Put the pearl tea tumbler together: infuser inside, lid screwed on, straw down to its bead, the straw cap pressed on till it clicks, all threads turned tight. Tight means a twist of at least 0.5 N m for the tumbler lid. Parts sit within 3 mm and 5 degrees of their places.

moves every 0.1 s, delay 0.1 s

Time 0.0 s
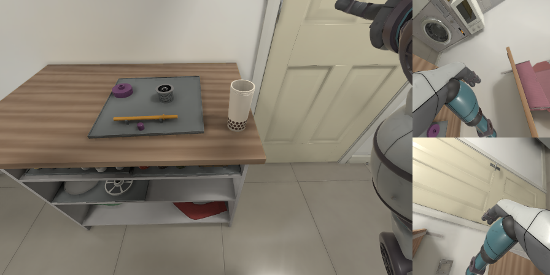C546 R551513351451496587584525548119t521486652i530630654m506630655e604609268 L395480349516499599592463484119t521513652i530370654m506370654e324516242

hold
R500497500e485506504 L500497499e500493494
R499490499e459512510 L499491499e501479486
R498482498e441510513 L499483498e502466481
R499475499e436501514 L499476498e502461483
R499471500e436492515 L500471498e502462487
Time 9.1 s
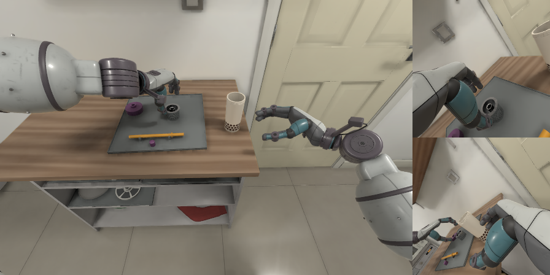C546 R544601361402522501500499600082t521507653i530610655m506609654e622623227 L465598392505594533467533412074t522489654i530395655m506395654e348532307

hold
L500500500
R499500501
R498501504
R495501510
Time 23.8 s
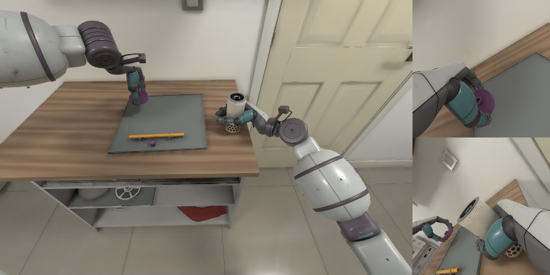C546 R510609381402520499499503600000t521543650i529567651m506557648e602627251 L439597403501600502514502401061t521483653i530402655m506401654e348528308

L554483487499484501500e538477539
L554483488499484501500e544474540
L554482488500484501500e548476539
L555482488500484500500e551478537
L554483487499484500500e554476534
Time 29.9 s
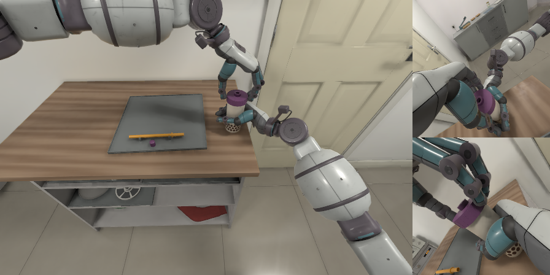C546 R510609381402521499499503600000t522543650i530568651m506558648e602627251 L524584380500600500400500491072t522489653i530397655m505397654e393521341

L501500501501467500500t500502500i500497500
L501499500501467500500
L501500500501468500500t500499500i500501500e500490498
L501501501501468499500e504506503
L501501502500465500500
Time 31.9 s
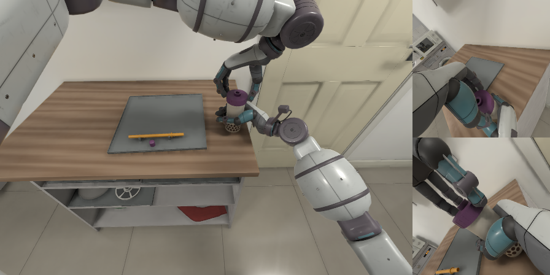C546 R509609381402521499499503600000t522543650i530568651m506558648e602627251 L525584382501600500581500441064t522486653i530401655m505401655e437503347

L500500498500554500500t499500500i500500499m500501500e452492493
L500501499500555500500t500490499i500504499m500504499
L500500499500555499500t501480498i499509499m500507499e443505491
L500501498499554499500t501474496i499514498m500508498
L499500498500554499500e443513488
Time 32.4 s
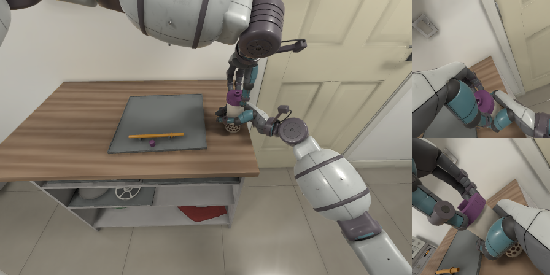C546 R509609381402521499499503600000t522543650i530568651m506558648e602627251 L525584381499600500497500400061t522484653i530404654m505402654e412503344

L499500499500551499500t500475496i500515498m501510498
L498500499499546498500e459514489
L498500500499542498500
L498500500499538498500
L498500500499534499500e484511496
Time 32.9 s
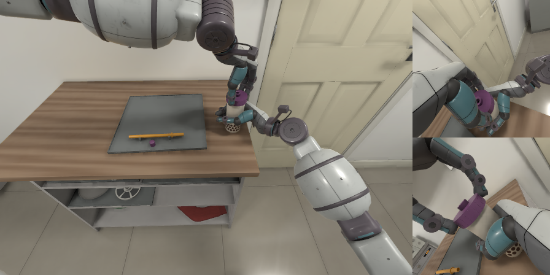C546 R509609381402521499499503600000t522543650i530568651m506558648e602627251 L525584380500600501426500433060t523484653i530404654m506402654e394510339

L499500501499533499500
L499500501499533499500
L499500501499532499500e497534506
L499500501500532500500e503540509
L498501501499535500500
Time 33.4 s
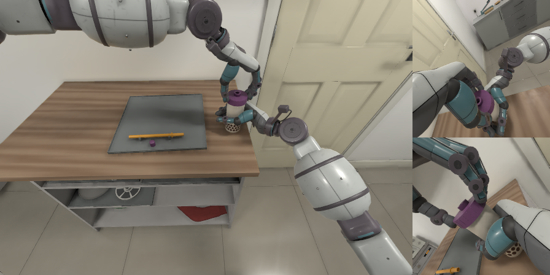C546 R510609381402521498499504600000t522543650i530568651m506558648e602627251 L524584380500600501401500484060t523484653i531404654m506402654e392522341

L499500501499537500500
L499500501499536500500e521518511
L499500501499524500500
L500500501
hold
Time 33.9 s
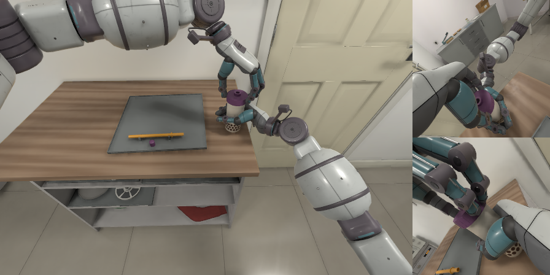C546 R509608381402521498499504600000t522543650i530568651m506558648e602627251 L524584380501600500405501531060t523484653i531404654m506402654e398530344

hold
L500500501500503500500t499487499i499507499m500505499
L500500502500505500500t500501500i500501500m500501500
L500500502500504500500i500499500m500499500
L500500501500499500500
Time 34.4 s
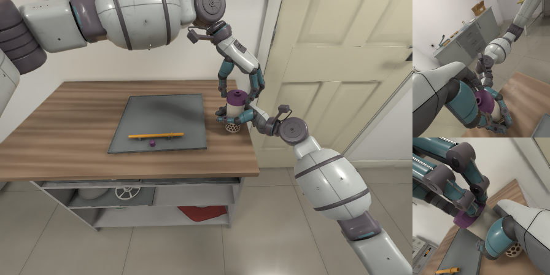C546 R509608381402521498499504600000t522543650i530568651m506558648e602627252 L524584380501600500407500536064t524486653i531403655m506401654e399531345

L501500501500484501500t499500500i500499500m500499500
L501500501500469501500t499501500i500499500m500499500e482482491
L501500500500462500500t499504500i500495500m500495500
L501499500501464499500t499506500i499492500m500494500
L501501500501466499500t499503500e487479491
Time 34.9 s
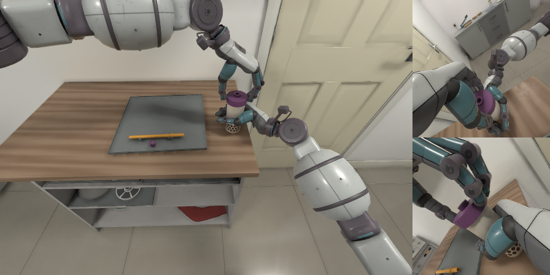C546 R510609381402521499499503600000t522544650i530568651m506558648e602627251 L524585380499600500401499488072t522489653i531397655m506396654e393525342

L501500500501467499500i499497500
R500500500 L501500500500466499500
L501500500500466500500e501496500
L501501501501466500500e505508504
L502501501501463500500
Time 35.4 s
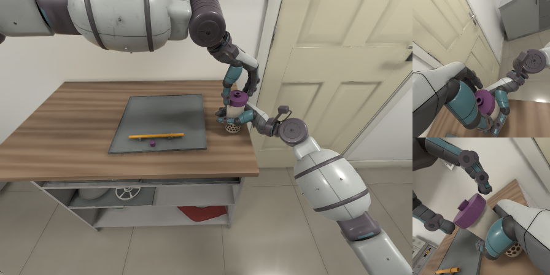C546 R509609381402521499499503600000t522544650i530568651m506558648e602627251 L525585380501600500425500434076t522490653i530394655m506394654e392519340

L501501501501460500500
L502499501501457501500
L501500502500452501500e542487513
L501500502500447501500
L500500502501445502500e557489514
